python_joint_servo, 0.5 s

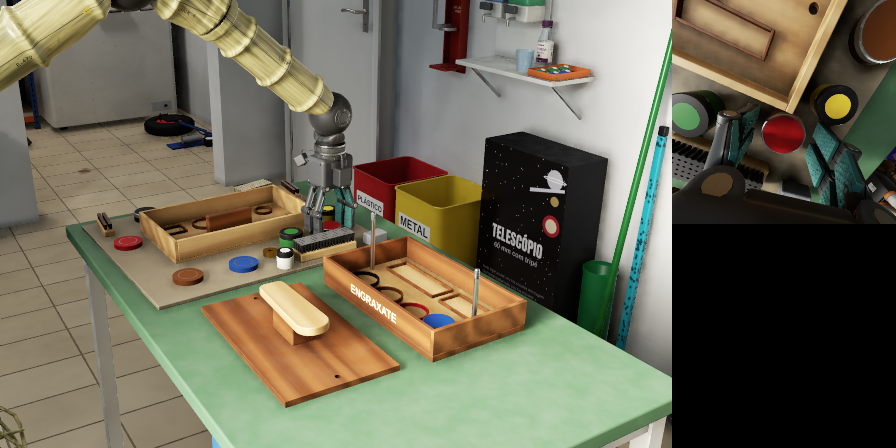R joints 125 3 11 77 -14 -51 87, 896 -159 32, -1 0 -100, 96 28 -1, 70. Torso joints 527. Camera 291 -1533 633, 38 85 -37, 91 -41 0
arm.servo_j([2.186, 0.044, 0.189, 1.337, -0.237, -0.884, 1.517])
arm.gripper.move(0.070)
torso.move(0.527)

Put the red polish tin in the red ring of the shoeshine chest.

arm.servo_j([2.186, 0.044, 0.189, 1.338, -0.236, -0.884, 1.517])
arm.gripper.move(0.044)
